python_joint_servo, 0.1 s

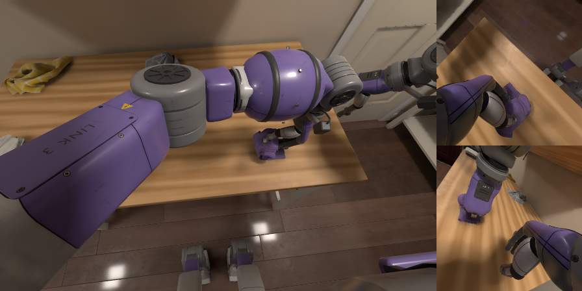R joints 120 82 -119 95 124 -43 -63, 441 -371 882, -1 0 -100, 58 82 0, 29, tips 15 25 124, 21 69 125, 4 69 125, -12 70 121. L joints 94 -24 -94 59 68 -92 -14, 370 -175 849, 10 70 -71, 9 70 70, 12, tips 15 -32 125, 21 -59 125, 4 -60 125, -13 -54 122. Torso joints 438. Base. Head -6 63. Camera 146 -6 1301, 45 -4 -89, -10 -100 0
right.servo_j([2.092, 1.435, -2.068, 1.666, 2.167, -0.749, -1.098])
right.gripper.move(0.029)
right.move_thumb(0.015, 0.025, 0.124)
right.move_index(0.021, 0.069, 0.125)
right.move_middle(0.004, 0.069, 0.125)
right.move_ring(-0.012, 0.070, 0.121)
left.servo_j([1.637, -0.410, -1.637, 1.027, 1.194, -1.599, -0.242])
left.gripper.move(0.012)
left.move_thumb(0.015, -0.032, 0.125)
left.move_index(0.021, -0.059, 0.125)
left.move_middle(0.004, -0.060, 0.125)
left.move_ring(-0.013, -0.054, 0.122)
torso.move(0.438)
base.move(0.000, 0.000, 0.000)
head.move(-0.098, 1.100)

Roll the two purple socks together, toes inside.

right.move_middle(0.004, 0.070, 0.125)
left.servo_j([1.629, -0.405, -1.623, 1.018, 1.196, -1.581, -0.232])
left.gripper.move(0.010)
left.move_thumb(0.015, -0.034, 0.124)
left.move_index(0.021, -0.058, 0.125)
head.move(-0.098, 1.098)
